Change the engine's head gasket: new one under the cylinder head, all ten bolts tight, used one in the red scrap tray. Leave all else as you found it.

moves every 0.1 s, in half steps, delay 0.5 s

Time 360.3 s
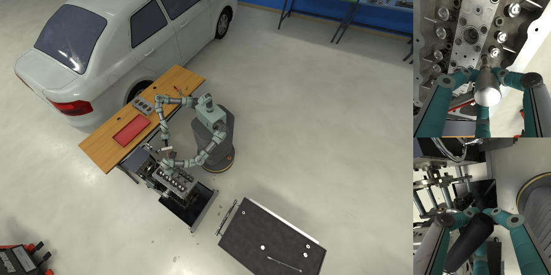C559 R352897475482597485593522529004t500487647i508505646m492499645e353813548 L379885377493599486529489405015t500524645i511496645m491497645e450847398

R427478455500478504500t500509497m501494498 L500498502502478504500
R448484467500484504500t500509496m501495498e507518451 L500498502502484504500
R470486481498490502500t500509496m501495498 L502496502500490502500
R483488490t500509496m501496499
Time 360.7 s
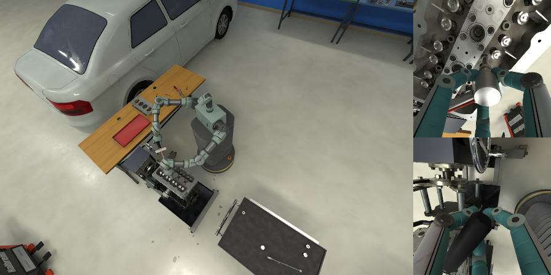C559 R333894467482597484585523547006t500485648i509505646m492497645e352819545 L379885377493599487547492412015t500524645i512495646m491497645e450847398

R496490498m501497499 L504496504496500502500
R507490507498504500500t500508496m501497499 L505494506494504505500
R511486511m502498499 L507488507
R509478511m502498499 L507480507
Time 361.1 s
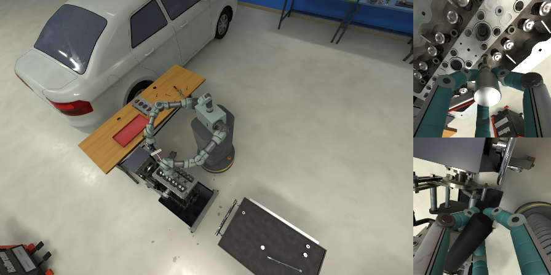C559 R319892459483597482577524559005t500487648i509505646m491499645e352824536 L379885377492599487560494420015t500524645i512495645m491497645e450846398

R505470508m502498499 L507472507
R505464508 L507466507
R507460509m502497499 L507462509
R507456509t500504498 L509458507
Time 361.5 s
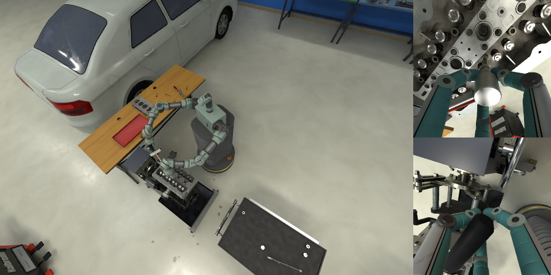C559 R317891458483597482575525561004t500490647i509505646m491502646e352824535 L379885377491599486562494421015t500524645i511495645m491497645e451847397

R507456507 L509458507
R507458505500502500500 L509460505
R507462505t500503498 L509462505
R507462507t500502499 L509464505
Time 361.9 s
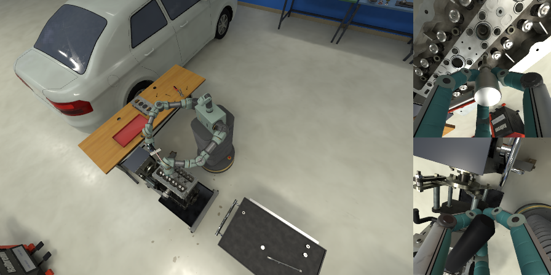C559 R318888459483597482576525560003t500492646i509505646m491505647e353821537 L379881378490598485561494421015t500524645i511495646m491497645e452844396

R507462507 L509462507
R507464507 L509464507
R505472506t500502499 L507474505
Rm501496498
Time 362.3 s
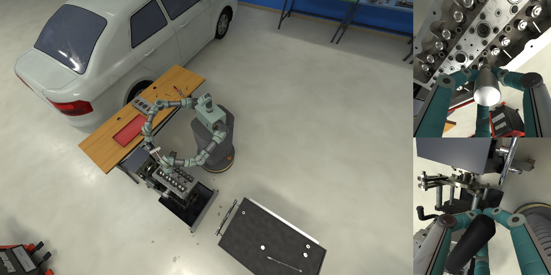C559 R319882460483597481576525560003t500492646i509505646m491505647e353819538 L380876379490598485561494421015t500524645i511495646m491497645e453841396

Rt500501499
L504494502
Rt500501500
hold
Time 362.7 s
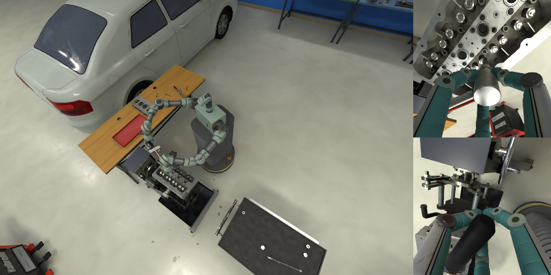C559 R319877461482597482576525560003t500491646i509505646m491505647e354816539 L381871379490598485561494421015t500524645i511495646m491497645e453837396

Rm502497499
B500501500
B500502500
B499504501
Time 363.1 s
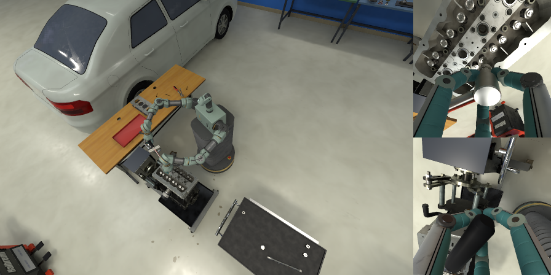C559 R319875461482597482576525560004t500490646i509505646m491505646e354815539 L381869379490598485561494421015t500524645i511495646m491497645e453836396

Rm502497499 B499505501
B499506501
B499506501
Rt500502499 B499507501
B499508501
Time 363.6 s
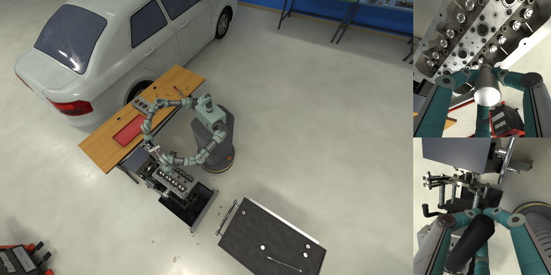C559 R319875461482597482576525560004t500490647i509505646m491505646e354815539 L381869379490598485561494421015t500524645i511495646m491497645e453836396

B499508502
B499509502
B499510502
B499511501
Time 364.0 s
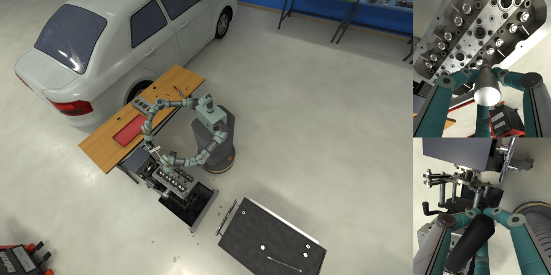C559 R322875458482597482576525560004t500490647i509505646m491505647e356815536 L383869377490598485561494421015t500524645i511495646m491497645e455836394

B498511502
B498511502
B498511502
B498511502
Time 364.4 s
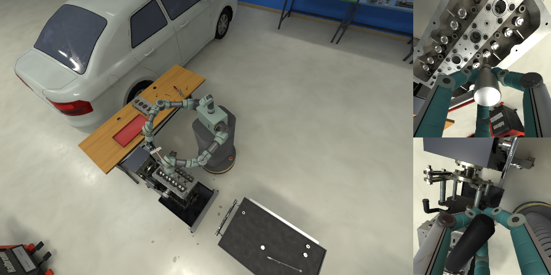C559 R324875456483597482576525560004t500490647i509505646m491505647e358815534 L386869375490598485561494421015t500524645i511495646m491497645e458836392

B498512502
B499512502
B499512502
R504494502 B498511502
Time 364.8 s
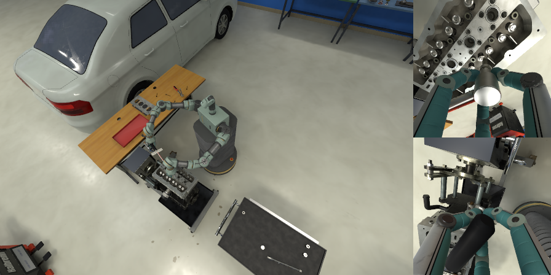C559 R328875451483597482575525561004t500490647i509505646m491505647e362815529 L390869371490598485562494422015t500524645i511495646m491497645e462836388

Rt500502498 B498511502
B498511502
B499511502
B499510502
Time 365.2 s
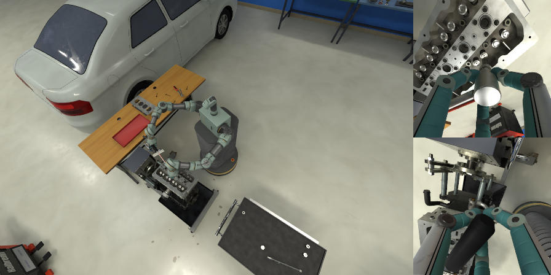C559 R332875448483597481575525561004t500490647i509505646m491505647e365815525 L394869367490598485562494422015t500524645i511495646m491497645e466836385

Rt500501500 B499509502
B498509502
B499508501
B499507501
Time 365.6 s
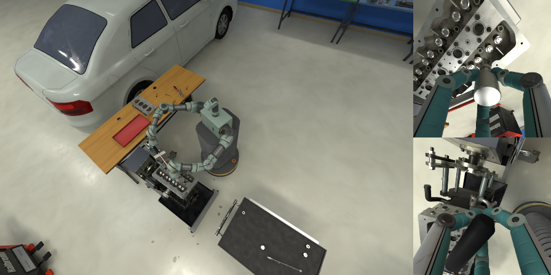C559 R335875444483597481575525562004t500490646i509505646m491505647e368815523 L398869364490598485562494422015t500524645i511495646m491497645e470836382

B499506501
Rt500503499 B499506501
B499505501
hold
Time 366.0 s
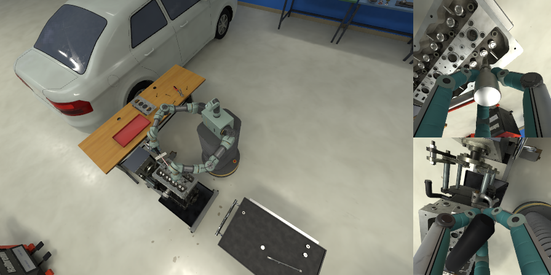C559 R338876440483597481574525562005t500489646i509505646m491505647e370815520 L401869361490598485563494423015t500524645i511495646m491497645e473836380

Rm502496499 B500502501
hold
Lt499464476
B500501500
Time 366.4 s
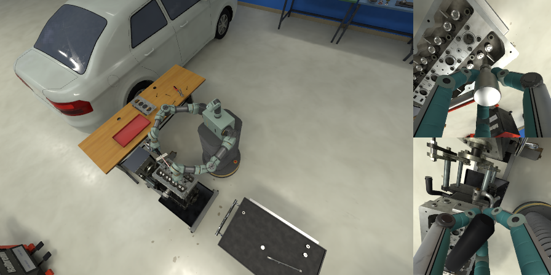C559 R340875438483597481574525562005t500489647i509505646m491505647e373815517 L404869359490598485563494423015t500524645i511495646m491497645e476836378

B499502500
L506494503 B499503500
B499503500
B500505501
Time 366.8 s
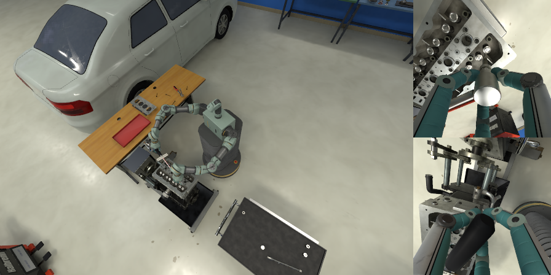C559 R341875437483597481574525562005t500490647i509505646m491506647e373815516 L405869358490598485563494423015t500524645i511495646m491497645e476836377

B499506501
Rm502495498 B499507501
B499507501
B499508502
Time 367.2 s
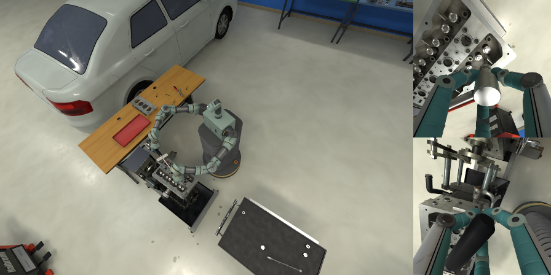C559 R341876437483597481574525562005t500490647i509505646m491506647e374815516 L405869358491598485563494423015t500524645i511495646m491497645e477836377

B499508502
B499509502
B499510501
B498511502
